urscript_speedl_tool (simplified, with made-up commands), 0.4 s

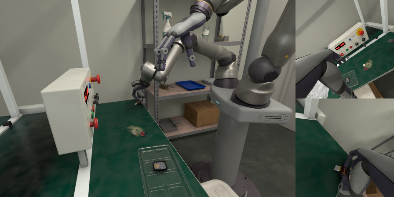R -57 343 846, 6 100 4, -49 0 87, 4, tips 17 31 113, 25 70 114, 5 32 82, -11 29 72. L 91 66 489, 0 100 0, 94 0 34, 106, tips 17 12 136, 28 -115 137, 5 -116 138, -18 -116 134. Camera 348, -1 35 94, 100 3 0

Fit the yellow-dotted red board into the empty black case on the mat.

right: speedl(in_tool([0.000, 0.000, 0.000, 0.00, 0.00, 0.00]), a=5)
right: rq_move(243)
right: set_thumb([-0.001, -0.005, 0.003])
right: set_index([0.000, 0.010, 0.004])
right: set_middle([0.000, 0.000, 0.000])
right: set_ring([0.000, 0.000, 0.000])
left: speedl(in_tool([0.000, 0.000, 0.000, 0.00, 0.00, 0.00]), a=5)
left: rq_move(0)
left: set_thumb([0.000, 0.000, 0.000])
left: set_index([0.000, 0.000, 0.000])
left: set_middle([0.000, 0.000, 0.000])
left: set_ring([0.000, 0.000, 0.000])
